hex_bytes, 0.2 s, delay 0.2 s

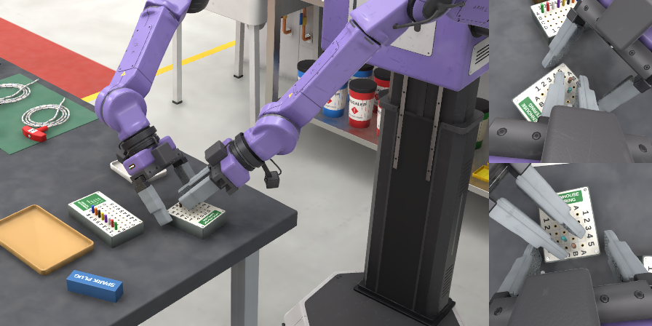R -108 828 1246, 53 76 -37, -58 0 -81, 86. L -93 806 1241, -76 64 -8, -10 0 100, 18. Camera 1702, 1 51 86, 100 -1 0

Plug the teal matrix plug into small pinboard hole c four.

80080080080080080016C8218077E6800800800CF9
